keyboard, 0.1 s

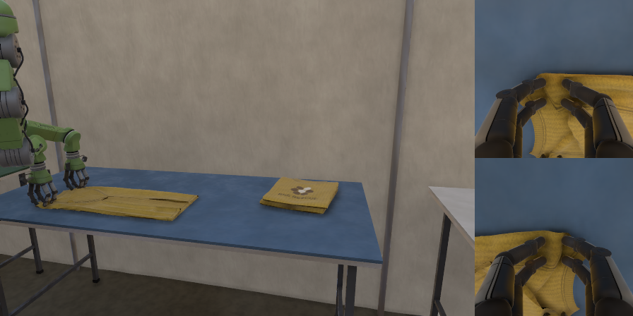R -859 531 1390, 0 100 0, -96 0 27, 23, tips 18 -20 146, 18 20 147, -18 20 147, -18 -20 146. L -803 530 1589, 0 100 1, 97 0 -26, 23, tips 18 19 146, 18 -20 146, -18 -20 146, -18 20 146. Base. Camera 548, -1 24 97, 100 2 0

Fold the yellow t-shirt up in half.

R> d1 x8 thumb 0 1 1 middle 0 -1 0 ring 0 1 1 L> d2 s1 x8 thumb 0 -1 0 middle 0 2 0 ring 0 -1 0
